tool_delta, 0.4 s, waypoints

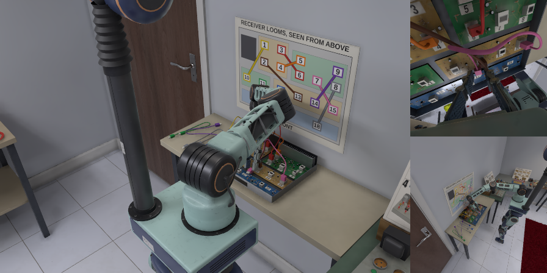R 124 945 1234, -15 89 -44, 67 -23 -71, 30. Base. Camera 991, -3 55 84, 100 6 0

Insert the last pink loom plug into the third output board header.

R500500500500500500470 B499500500
